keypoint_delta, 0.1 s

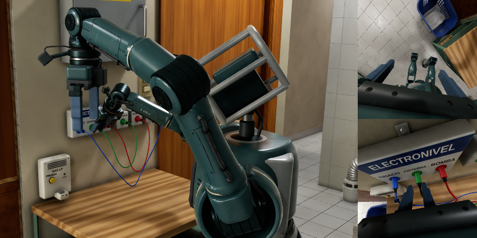R -307 427 1741, -49 74 46, 69 2 72, 22. L -199 222 996, 0 100 0, 10 0 99, 110. Base. Camera 690, 0 21 98, 100 -2 0

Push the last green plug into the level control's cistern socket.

R500502505494498498504498507 L500500501499500500499500500 B500500500
